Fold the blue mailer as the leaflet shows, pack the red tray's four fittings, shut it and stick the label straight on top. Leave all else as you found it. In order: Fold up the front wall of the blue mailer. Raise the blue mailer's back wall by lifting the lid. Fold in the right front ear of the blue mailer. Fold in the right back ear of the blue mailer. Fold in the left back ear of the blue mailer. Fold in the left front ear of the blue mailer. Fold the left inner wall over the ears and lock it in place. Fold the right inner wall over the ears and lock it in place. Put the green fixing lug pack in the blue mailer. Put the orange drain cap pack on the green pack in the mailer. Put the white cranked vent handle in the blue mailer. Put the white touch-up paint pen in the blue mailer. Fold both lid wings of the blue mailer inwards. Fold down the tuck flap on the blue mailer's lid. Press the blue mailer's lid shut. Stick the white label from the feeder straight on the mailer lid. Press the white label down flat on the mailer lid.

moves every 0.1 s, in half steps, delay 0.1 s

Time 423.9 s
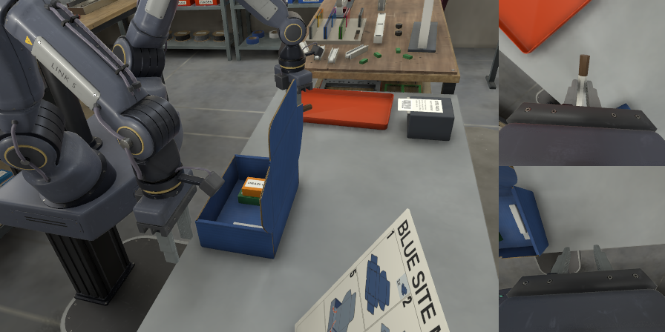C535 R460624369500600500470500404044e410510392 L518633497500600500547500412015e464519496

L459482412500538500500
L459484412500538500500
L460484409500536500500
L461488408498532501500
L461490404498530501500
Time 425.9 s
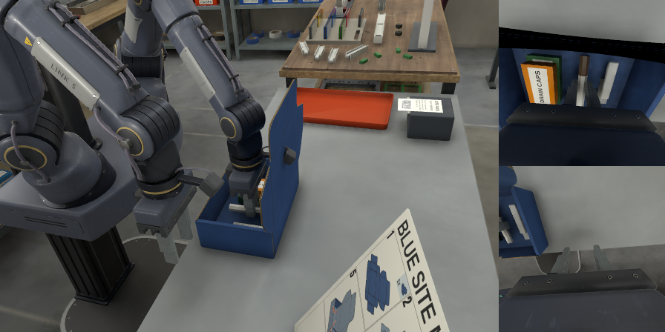C535 R460624368500600500470500404044e410510392 L489653420500600500470500405015e452534456

L499510503499500498517
hold
L499500503
hold
hold
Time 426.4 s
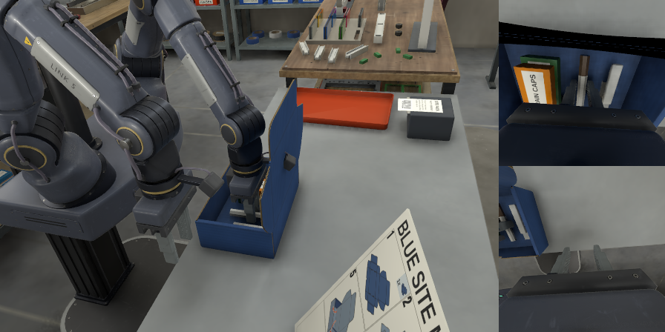C535 R460624368500600500470500404044e410510392 L489655420500600500470500405032e453536455

hold
L498498501
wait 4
L499498503
L501498504
hold
hold
hold
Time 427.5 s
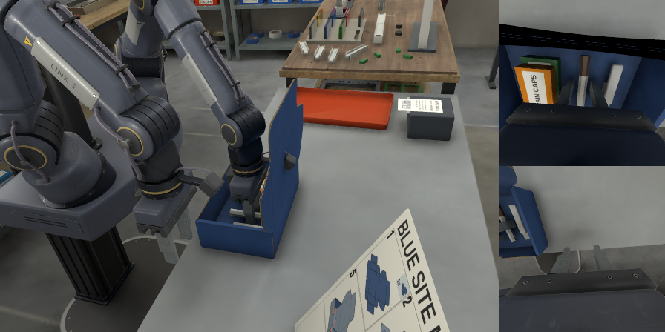C535 R460624368500600500470500404044e410510392 L489655420500600500470500405032e453536455

L499454503e482476512
L499408503
L497388502
R501496504499498498500 L499396506500502500500
R507488514502488492500 L504414521499508498500
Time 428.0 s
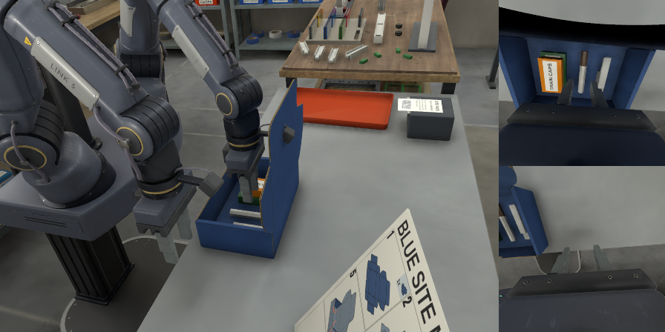C535 R460624368500600499471500404044e409510392 L489635421501600500469500405032e446525463

R514480525503476483500 L510428544495516496503
R514476529504470481500 L513448568492524491500
R516474532504468481500 L517462584491530489504
R515474531504468481500 L519470588491534489500
R515476531503470479500 L519470588488534489500
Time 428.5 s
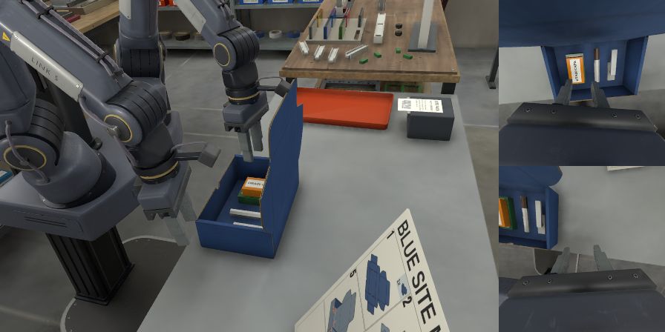C535 R464619375514599504494505400044e401509390 L492622436506600493451497413036e445515480

R515476531503470479500 L518468586488532489500
R516474532504468481500 L517468589490532488503
R515474531504470481500 L518470586490532488500
R515476531504470481500 L518468586491534489500
R514474532504470481500 L516468587491534489500
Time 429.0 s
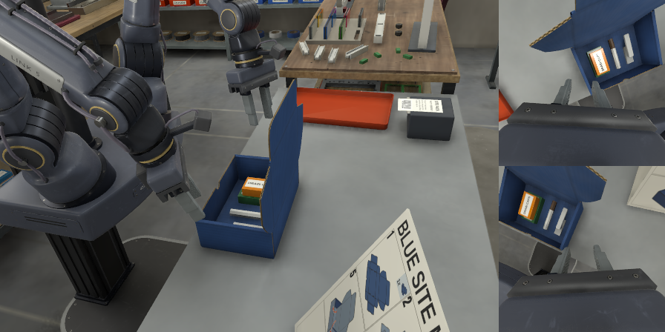C535 R469612383531594515527507404044e391508388 L498613461512597477424495435039e443508513

R512474533504468481500 L517468589490534488503
R512474533504468481500 L516468587488532489500
R514474532504468481500 L516466587488534489500
R514474532504470481500 L515468586490534488500
R511476528504472481500 L515470581491532489500
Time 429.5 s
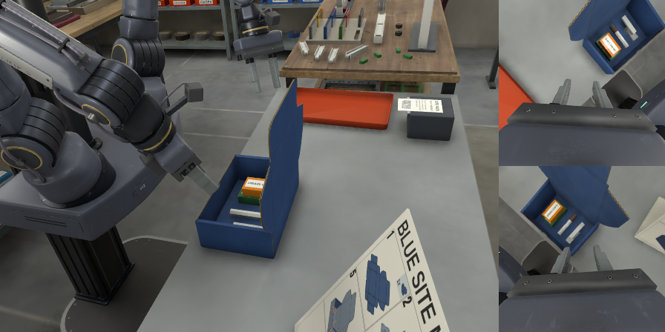C535 R473605392541587529554502416044e387509387 L503604485513592463408498462042e435508533

R507484517503482486500 L510480551495520492500
R502494506 L504492517498508497503
hold
hold
hold
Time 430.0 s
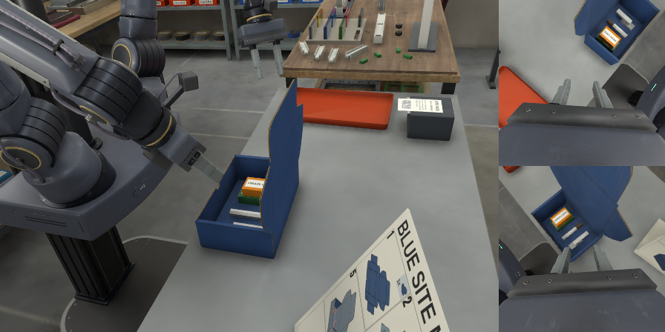C535 R474603394543584533561500420044e386509387 L505602491512590459404500470045e433509535

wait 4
L497500499
R497500502
hold
hold
hold
B497498500
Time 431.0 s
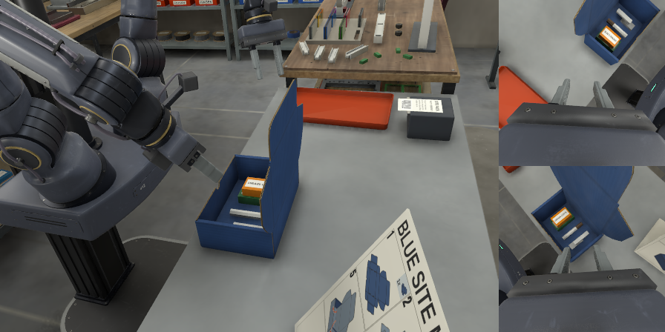C535 R474603394543584533560500420044e386509387 L505602491512590459404500470045e433509535

B487493500
B474486500
B461479499
B454475499
B451473499
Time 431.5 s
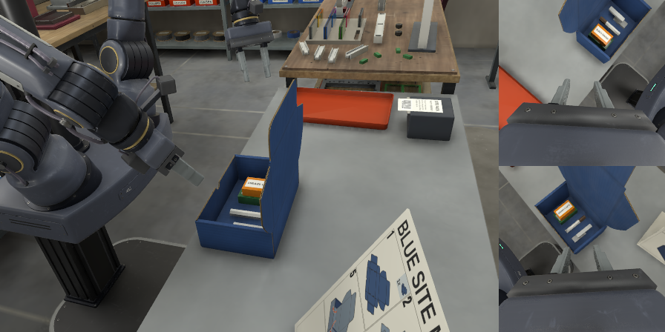C535 R460603392543584533560500420044e368509384 L490602488512590459404500471045e416509532

B452473499
B459477499
B467482499
B480490499
hold
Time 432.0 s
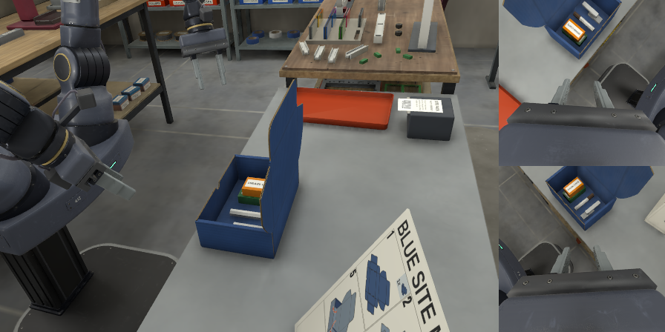C535 R434603386544584533560500420044e346509379 L466602482512590459404500471045e394509527

hold
hold
hold
hold
R536496493500488500500 L533496485500512500500
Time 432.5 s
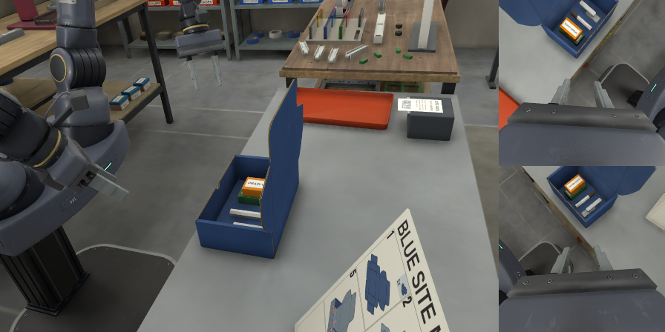C535 R435603386544584533560500420044e346509379 L466602482512590459404500471045e394509527

R577496486500478500500 L570496468500522500500
R598498481501472502500 L589498461501526502500
R591496481500472500500 L586496463500526500500
R589492483500472500500 L583494462500528500500
R590492484502474499500 L583494462500528500500
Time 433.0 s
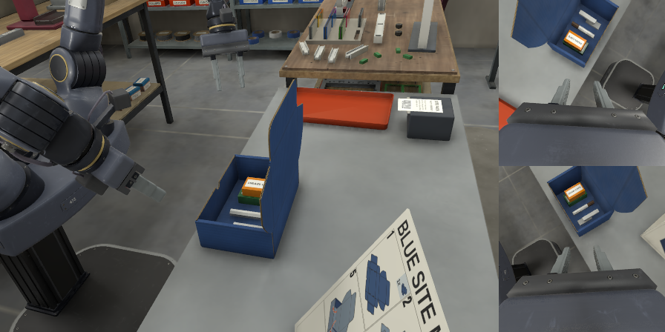C535 R453603382536584540574501433044e367512377 L482601475504591458401499489045e412512516

R589494483502474499500 L581494464499526498500
R591494481500472500500 L584494464499526498500
R589494480500472500500 L584496464500526500500
R588494481502476499500 L581496466500526500500
R577494483501478497500 L571494470500522500500
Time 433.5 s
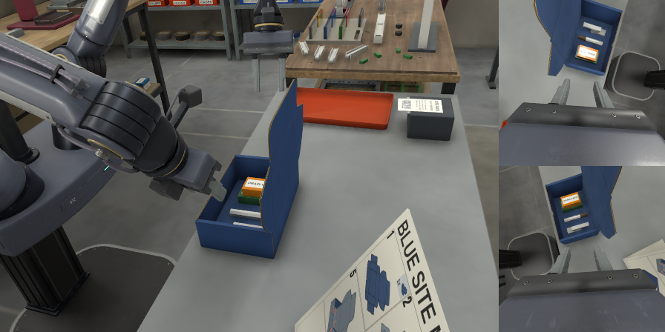C535 R480602377522584550590502456044e399530373 L508600464491591459401498517045e440530503

R565494486499482498500 L562494474499518498500
R554492488499484498500 L551494479499516498500
R533496493502490499500 L532496486499510498500
hold
R498496501499500498500
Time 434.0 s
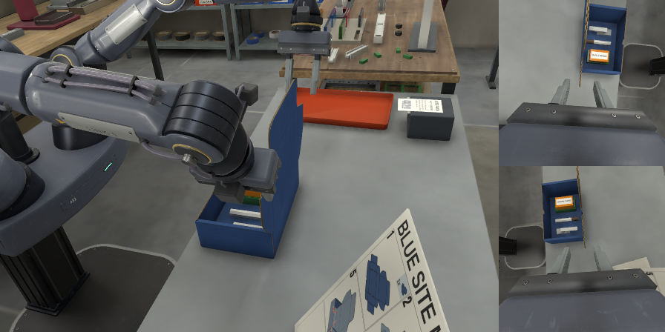C535 R494601374514584553595503470044e412546372 L521600458485591461405498531045e452547496

hold
R499502503500500500496 L497502499500500500495
R504526517 L494526487
R507552533500500500486 L489552476500500500485
R507560541e514506517 L488558474
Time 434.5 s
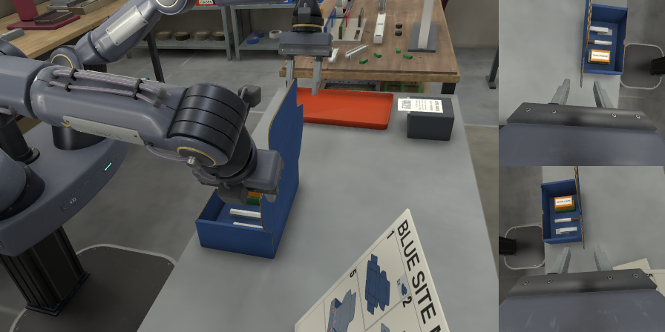C535 R494603375515584553595502470044e412546372 L521602457485591460405498531045e452547496

R505548533e514508517 L490546480
R502526518 L492526488
hold
R498498501
R498498501499500498470 L498498501500500500470
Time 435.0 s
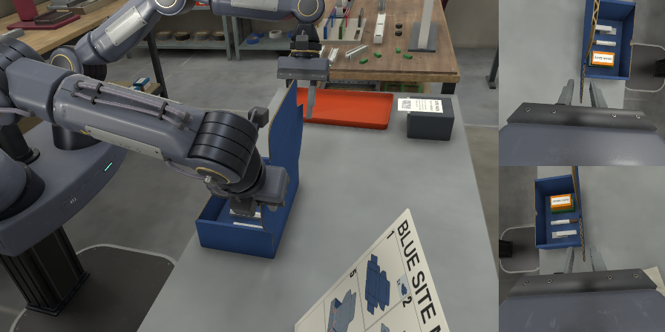C535 R496613381515584553595502470030e414547375 L519612453485591460405498531030e452547495

hold
R497498499500500500500
hold
hold
hold
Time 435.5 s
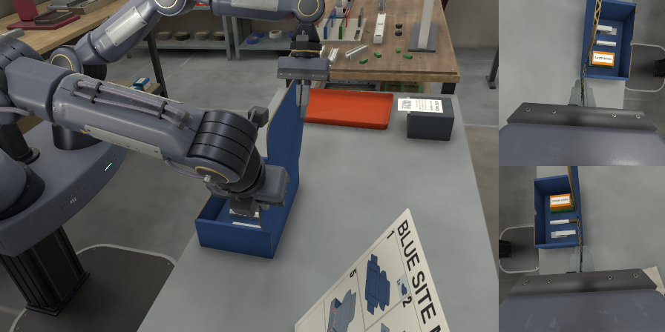C535 R496613381515584552595502470002e414547375 L519612453485591460405498531002e452547495

hold
hold
R497498502500502500500 L496498501499498498500
R491498504499514496500 L489498502499486496500e482468502
R481498508499528491500 L483498504497472492500e463442510
R476498511498536489500 L477498505496464491500
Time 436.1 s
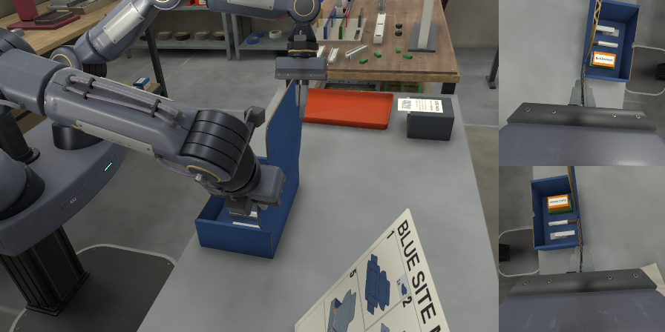C535 R495613382521584550593499463002e412543375 L518612453490591459403500524002e450544495

R476500511499536491500 L477500505496462491500
R479500511501536490500 L477500505496462491500
R479500511500538488500 L478500503495464492500
R480502513500536488500 L478502503495464492500
R482502512502536489500 L478502500493464490500
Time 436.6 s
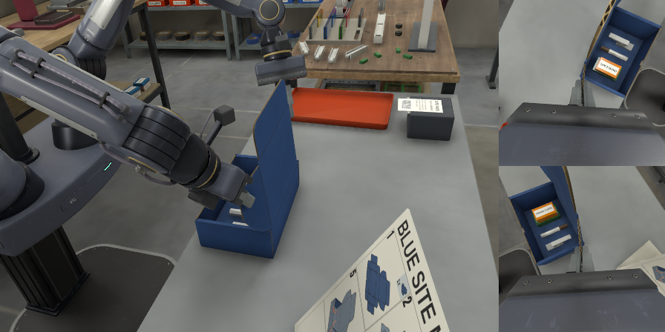C535 R489614385547581537572489432002e396525378 L512613454515588455401510486002e435526501

R483502514502536489500 L478502500492462491500
R483502514502536489500 L478502500492464491500
R484504515504536488500 L478504500490464492500
R484504515504534488500 L480506499490466492500
R487506516504534488500 L481506496490466492500
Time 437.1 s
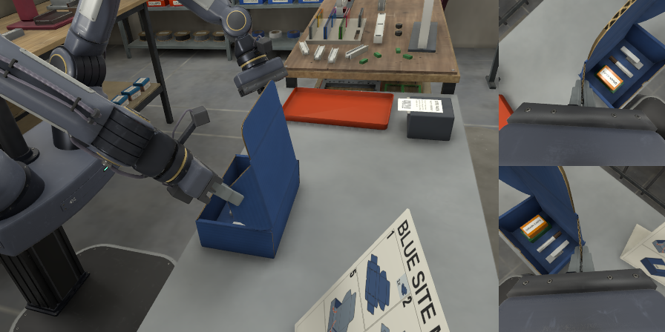C535 R485615388565573519543485411002e388520378 L507614454538582457413515453002e426518503

R487506516506534487500 L481506496488464493500
R487508516506534487500 L481506496488464493500
R488506515507534488500 L482506495488468493500
R490506514508534487500 L482506495487466494500
R491506515508534487500 L484506494486466493500
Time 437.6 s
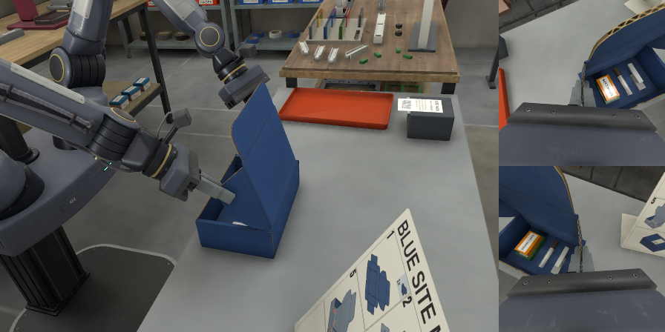C535 R482618392577564499510487401002e387525366 L502616453556574464435513425002e422516501

R493506514507534486500 L484506494486466493500
R493506514508532487500 L486506493484468494500
R493506514510534486500 L486508493484468494500e517510503
R494506516510534486500 L486508493484468494500
R495506515510534486500 L487508494482466495500
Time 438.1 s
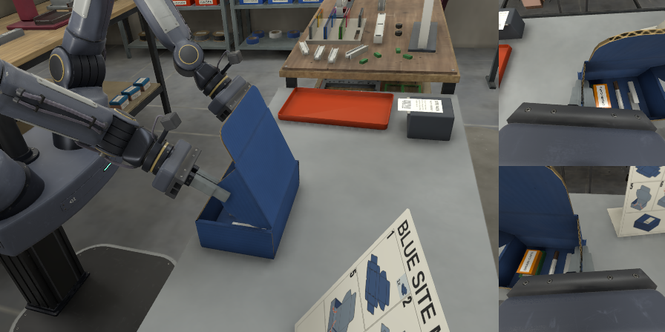C535 R480620397581554479477497403002e397532367 L499618451571566474462504408002e424517501

R496508512509530485500e546532515 L487508494481468493500
R491514508502520477500 L486516500485480484500
R484522505495508470500 L482524505489494472500
R480526506490500466500 L479528509490500466500
R481528503488500467500 L481530508490502466500
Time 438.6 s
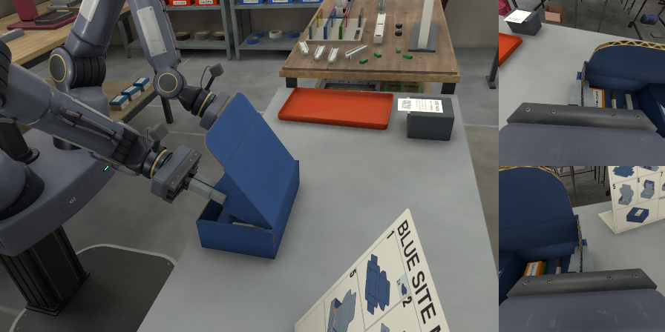C535 R477625399588534468464505407002e410544371 L494622451585547476475496403002e434524498

R484522501488496474500 L486524507496504472500
R489514498487494484500 L490516507501508480500
R494504499491496494500 L495508503
R497500499 L497504502501502497500
hold
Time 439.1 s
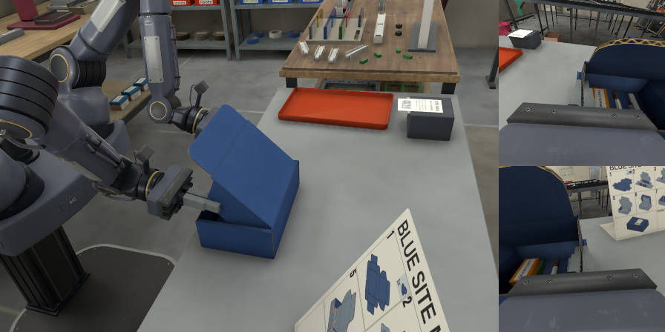C535 R475628399593519469468501405002e417553373 L492626452590533472471498404002e442533494

hold
R497498499500500500500
hold
L498500501502500499516
R500498500 L499500503503502501500
L495500503504504499500
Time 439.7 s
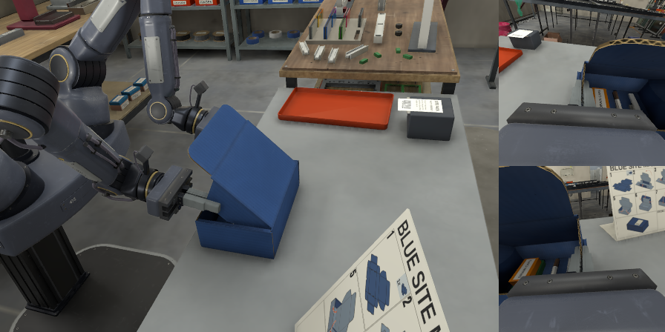C535 R475628399593519470469501405002e417552373 L492626452590532472470499404002e442533494

L488496508506504498500
L473488510503504498500
L453480516502504499500
L442476517504506502500
L448474512509512506500
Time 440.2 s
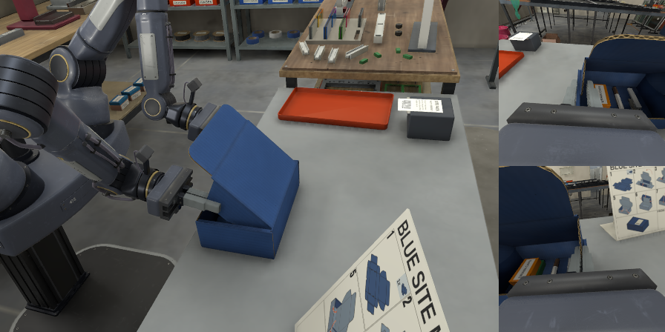C535 R475628399593520470469501405002e417552373 L487624455590533470467502406018e440530496

L460474505514520510505
L468474502516524513500
L469474501517528515507
L468474499517528515500
L468474499518528517504
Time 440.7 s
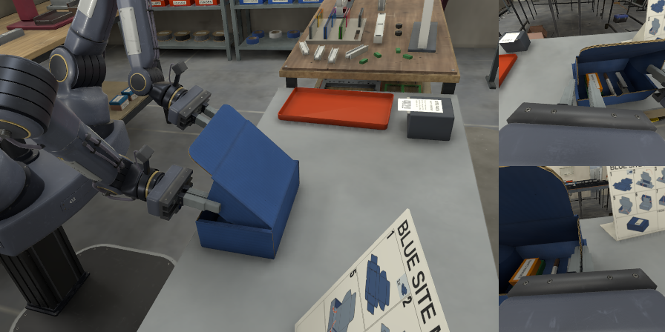C535 R475628399593520470469501405002e417552373 L476617456579545459450509414025e425518507

L472474497518528517500
L474472493520528516506
L476470489520528516500
L477468484520528516508
L482464476520526516500
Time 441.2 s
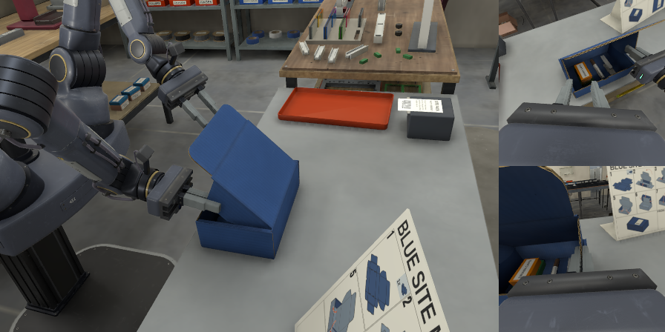C535 R475628399593520470469501405002e417552373 L469609455557565450426515434042e402509521

L484460468518526517509
L486456464521528517500
L488458467523526516509
L489456464523526516500
L491460465522526515508
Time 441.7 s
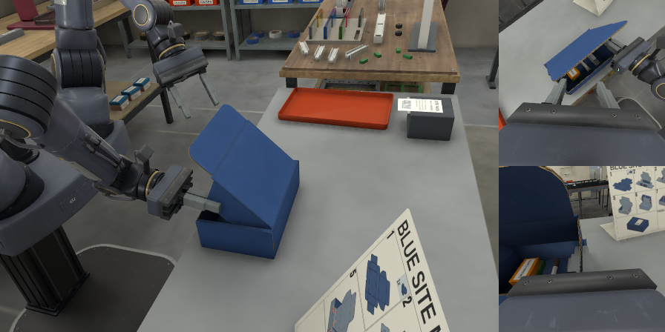C535 R475628399593520470469501405002e417552373 L466599447537580453412514455061e396507517

L495464463522526515500
L501476461522526512500
L514492460522526507500
L528504458524528504500
L534510456523528502500
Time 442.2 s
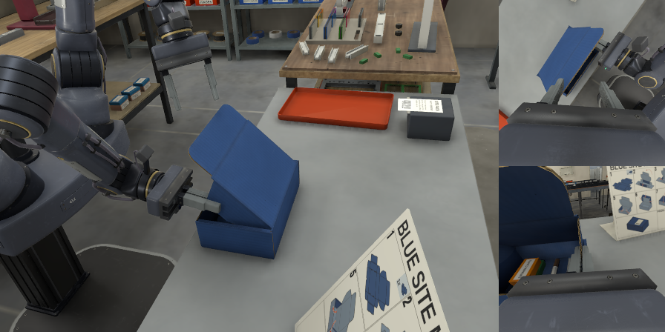C535 R475628399593520469469501405002e417552373 L467592436516593466402510483069e405508502

L536512457523528499500
L536512460523528499500
L536512457523528499500
L539514458522528500500
L536514460522526500500
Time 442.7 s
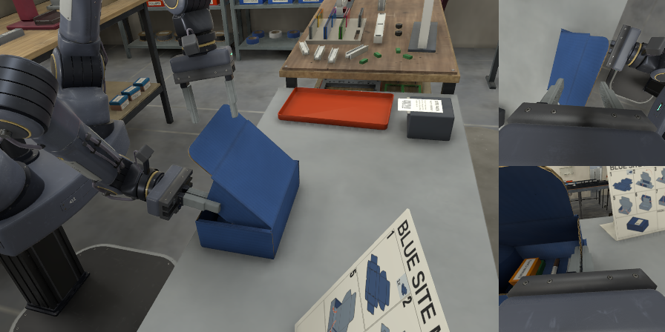C535 R475628399593520470469501405002e417552373 L477596424509598484401510512069e418516482

L533514462522526500500
L517518472517520501500
L493528490509512499500
L474536505503504498500
L468542509
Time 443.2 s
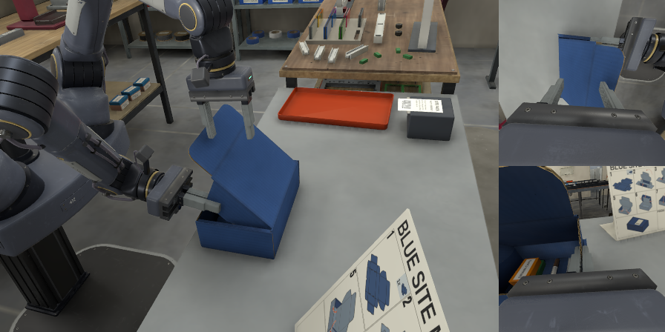C535 R475628399593520470469501405002e417552373 L481602417506600498405507530069e422523471

L475548509500500500500
L487554506
L498556501
L511550498
R498496501498500501514 L512536497
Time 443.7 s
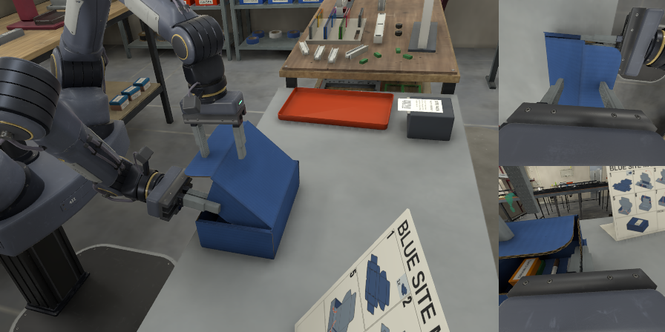C535 R475629399593519469469501405002e417553373 L478614418506600498405506531069e424525470

L503514501
R496496501497498502500 L495500503
R487494502494496502500
R473494506494496502500
R453490512
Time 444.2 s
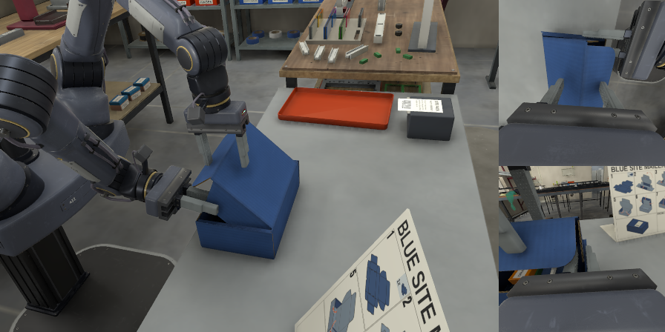C535 R474628399594519471470499404016e416552373 L479616418506600498405506531069e424525470

R442490509500494500500e495498492
R447496496502488499500
R469506478503482498500
R495514467503474498500
R519516466504468502500
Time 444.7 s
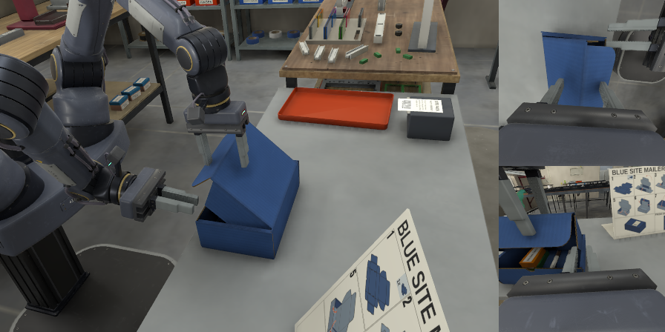C535 R462627399596518479479499402016e414551369 L479616418506600498405506531069e424526470

R543514479501466509500
R558512491499466510497
R563512494499466510500
R550514496499474510497
R527518497500486507500
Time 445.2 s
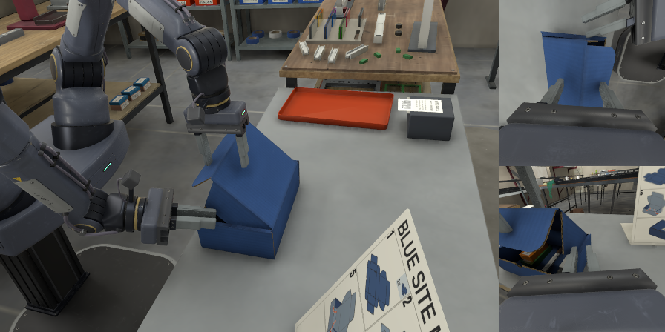C535 R474631393597524509510500400016e404545361 L479616418506600498405506531069e424526470

R507522500499494503500
R500522500
R499518503
hold
hold
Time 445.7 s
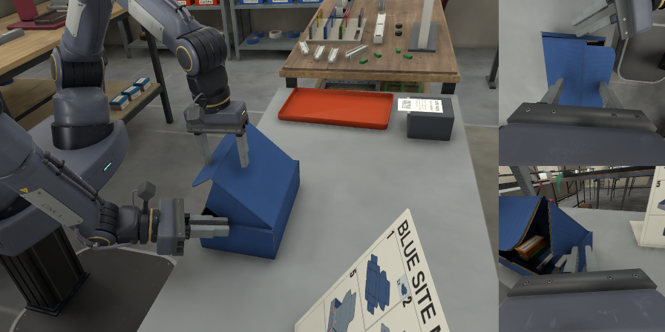C535 R478636392595526516516500401013e405548359 L478616418506600498405506531069e424525470

R498510501
hold
L504506499
L509520499499498498500
L511530498
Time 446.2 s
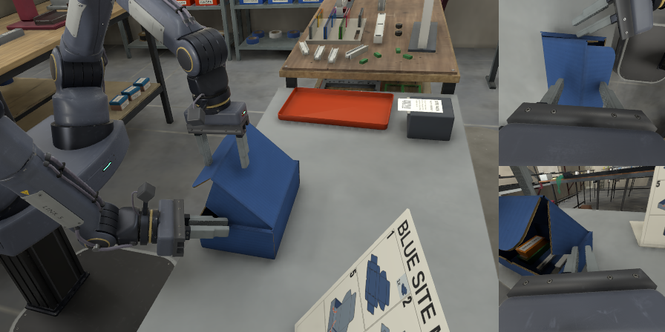C535 R478636392595525516516500401013e405549359 L479618418506600498405506530070e425527469

L509534499
L504534499
L503536501498498494500
L498534501495498489500
L495530503493500483500
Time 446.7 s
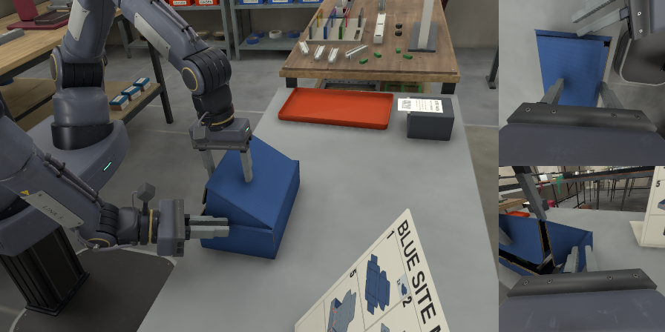C535 R478636392595525516516500401013e405549359 L480626418508600498405508530070e427529467

L493528504493500478500
L492528505492500474500
L491524504494500476500
L493512504496500486500
hold
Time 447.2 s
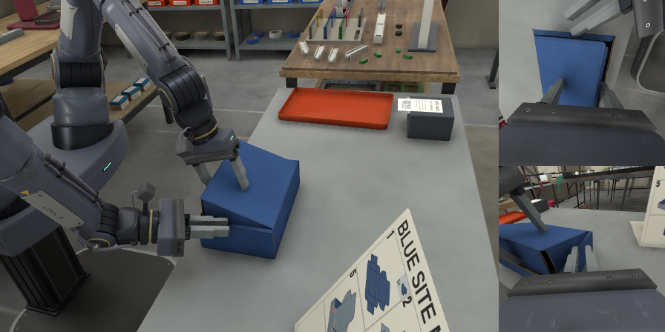C535 R478636392595525516516500401013e405549359 L477633418528596491409529529070e419525465

hold
hold
L489486505502498511510
L474472508506498520500
L462470511505498518500
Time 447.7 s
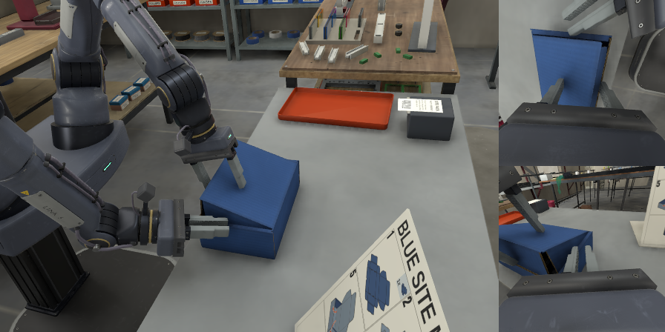C535 R478636392595525516517500401013e405549359 L475630419521598494407522528069e420524467

L454480513504500514500
L463506512503500512500
L476532506504500509500
L489542505502500506500
L492544503501500504500
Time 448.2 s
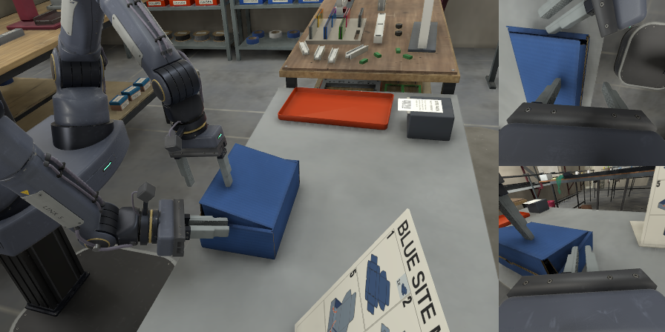C535 R478636392595526516517500401013e405548359 L467633421511599497405512529080e421524468

L495538503
L495532503
L497518502
hold
hold
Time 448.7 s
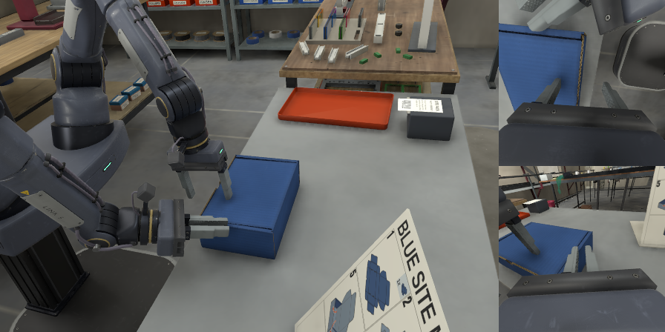C535 R478636392595525516517500401013e405549359 L466640421510599497405511529080e423527466

L510468515501500497500
L526438533500498493493
L556446552501498483500e481472529
R499504503 L579480563502496475488
R498476501494498506500 L589496566504496469500
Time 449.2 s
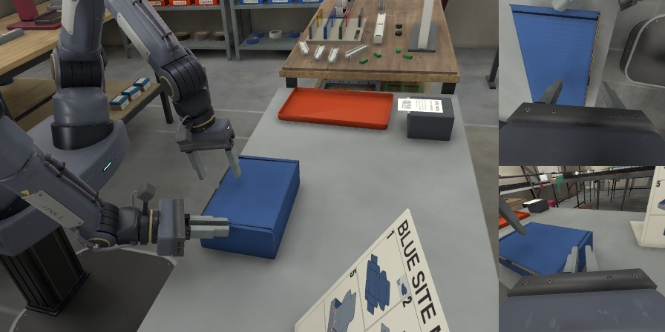C535 R478636392595526516516500401013e405548359 L477631431522598498406522527068e420522471

R498448501489494509503 L593496573503496467495
R496448505481492515503 L591492574501496466500
R494474506473492520496 L590494572501496466495
R494488506471492521500 L589496571503496467500
R493490504471492521492 L591498570500498467494
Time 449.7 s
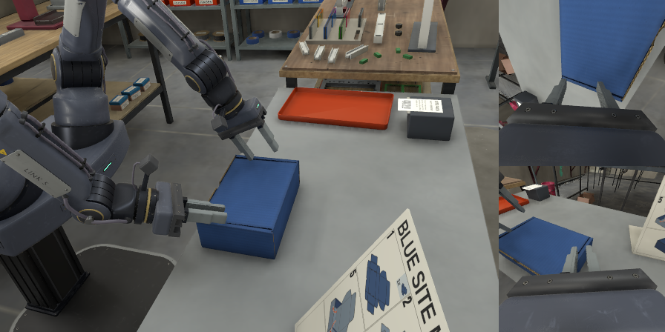C535 R477627393589543516524485404016e396531367 L502630450550587501416548525058e421523470

R491490504471492521500 L590498568495500467500
R491490504470492524491 L590498568493502467495
R492490505470492524500 L590500568491504468500
R493488504472490523500 L590502568489506469495
R492490505476488523500 L588502565486506468500
